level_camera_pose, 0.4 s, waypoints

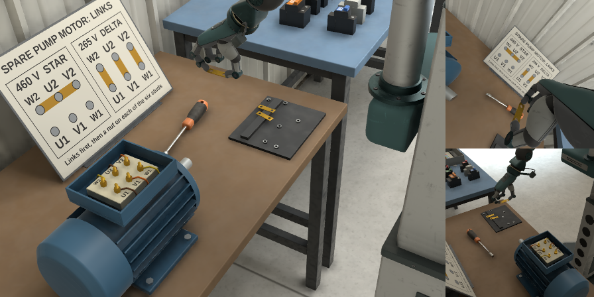R -52 640 1014, 0 100 0, -83 0 56, 26, tips 16 19 107, 16 75 108, 6 45 65. Base. Camera 868, -4 64 77, 100 6 0
R487660504500600500417500556026t500500500i500500500m500500500 B500500500

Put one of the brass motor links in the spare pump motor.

R487660503500600500417500556011t500503499i500496499 B380500500
